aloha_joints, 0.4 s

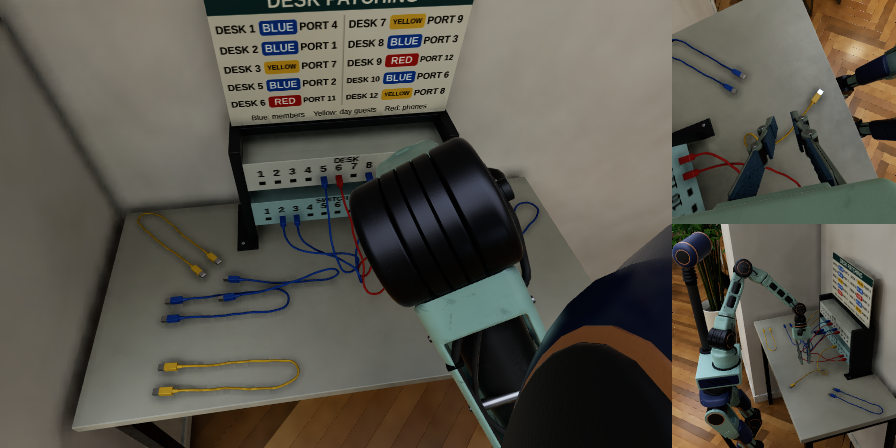R joints -59 37 -54 117 10 42 91, 444 8 134, 2 -38 -92, -100 -4 -1, 27. Torso joints 402. Base. Camera -2 252 820, 64 -1 -77, 1 -100 2
[-1.030, 0.643, -0.939, 2.047, 0.176, 0.740, 1.587, 0.20, 0.402, 0.000, 0.000, 0.000]

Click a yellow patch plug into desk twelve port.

[-0.982, 0.686, -0.958, 2.057, 0.285, 0.812, 1.733, 0.20, 0.402, 0.000, 0.000, 0.000]
